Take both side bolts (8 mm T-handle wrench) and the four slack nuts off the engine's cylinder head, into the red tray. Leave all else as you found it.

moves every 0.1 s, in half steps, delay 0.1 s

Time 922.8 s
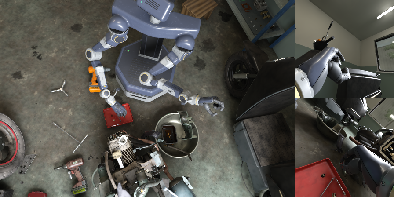C567 R493879367522594475576467443000t515538624i525557626m505547622r490543556l478542551e434808457 L628741329557496418460586468012t518472606i517434608m506457574r490460566l478461560e533797406

R482562550524492519500e485484472
R483562544520494516500t503509497i498490496e497492475
R489562525511496509500t503511496m499500500e518512486
R497560510t503512496i497489496m500499500e537530496
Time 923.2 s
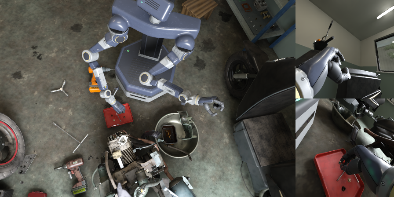C567 R488893378510599493582488444001t516537624i525558626m506548623r490543556l478542551e431804452 L628741329557496418460586468012t518472606i517434608m506457574r490460566l478461560e533797406

R502550502m500499500e536532500
R500536500t503506499i497491497m500501501e528524499
R500522500t503508497i498490496m500501500e518514498
R500512500t503510497i498489496e512508497
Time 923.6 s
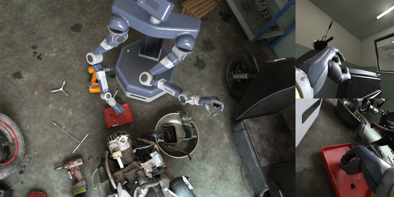C567 R488905380509599494583490445000t516537624i524558626m506548623r490543556l478542551e438810451 L628741329557496418460586468012t518472606i517434608m506457574r490460566l478461560e533797406

Rt503512496i498489496m500499500e506504499
Rt503513496i497488496m500499500
Rt503514495i497487495m500498499
Rt503515494i497486494m500498498
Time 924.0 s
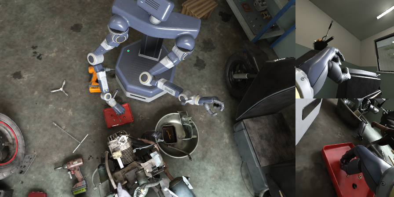C567 R488906380509599494583490445000t516538624i525558626m506548623r490543556l478542551e439811451 L628741329557496418460586468012t518472606i517434608m506457574r490460566l478461560e533797406

Rt502512496i497489496m500498499
Rt501503499i499496499m500500501
Rt501498500i499501500m500502501
Rt501496501i500502500m500504501
